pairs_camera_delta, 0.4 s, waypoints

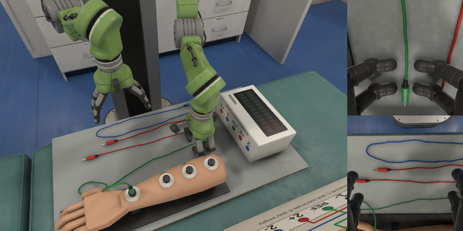R -150 -22 639, 0 65 76, 93 -28 24, 126, tips 18 -74 147, 18 74 147, -18 74 147, -18 -74 147. L 76 93 716, 0 65 76, -35 -71 61, 20, tips 18 18 130, 18 -18 130, -18 -18 130, -18 18 131. Base. Camera 612, 0 -65 -76

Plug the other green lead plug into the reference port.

R: position x=+0 y=+0 z=+0 rotation rx=+0.0 ry=+0.0 rz=+0.0 | L: position x=+0 y=+1 z=+2 rotation rx=-0.2 ry=-0.1 rz=+0.0 grip=-8 thumb thumb_x=+0 thumb_y=-4 thumb_z=+0 index index_x=+0 index_y=+5 index_z=+0 middle middle_x=+0 middle_y=+5 middle_z=+0 ring ring_x=+0 ring_y=-5 ring_z=+0 | base forward=+0 left=+0 turn_left=+0.0
